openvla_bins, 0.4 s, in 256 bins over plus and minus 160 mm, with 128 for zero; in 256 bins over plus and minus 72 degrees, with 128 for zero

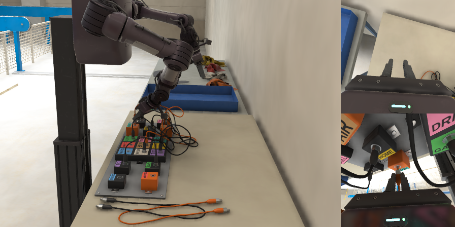R -159 21 1843, -59 56 59, -55 26 -79, 13. L 161 -196 1994, 35 88 33, 12 30 -95, 28. Base. Camera 670, 2 -95 -31

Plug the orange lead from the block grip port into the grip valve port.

128 136 131 130 127 130 0 128 128 128 128 128 128 65 128 128 128
